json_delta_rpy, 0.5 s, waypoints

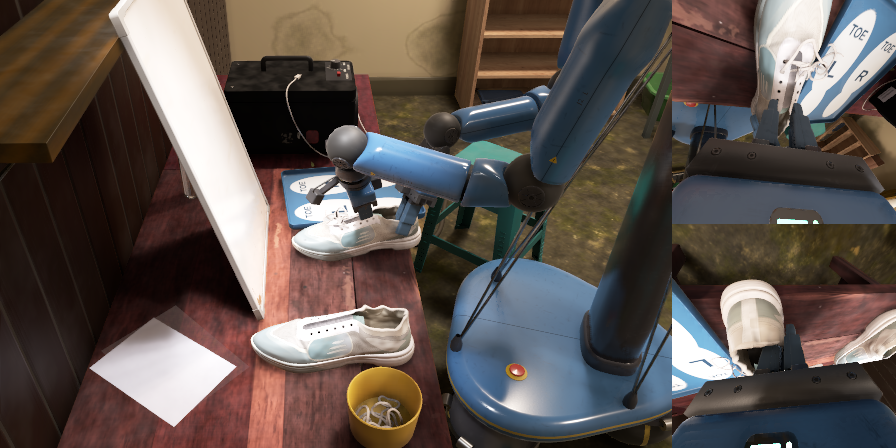R 383 72 57, 24 38 -89, -58 79 18, 9. L 462 101 112, -5 -45 -89, 53 -77 36, 19. Base. Camera 239 1090 825, 22 -77 -60, -96 -28 1

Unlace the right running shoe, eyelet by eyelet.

{"right": {"position": {"x": -0.7, "y": -0.4, "z": -3.7}, "rotation": {"roll": -0.2, "pitch": 0.0, "yaw": 0.1}, "grip": 0.00}, "left": {"position": {"x": 9.2, "y": 4.6, "z": -30.6}, "rotation": {"roll": 0.0, "pitch": 0.0, "yaw": -0.1}, "grip": 0.09}, "base": {"forward": 0.0, "left": -0.1, "turn_left": 0.0}}
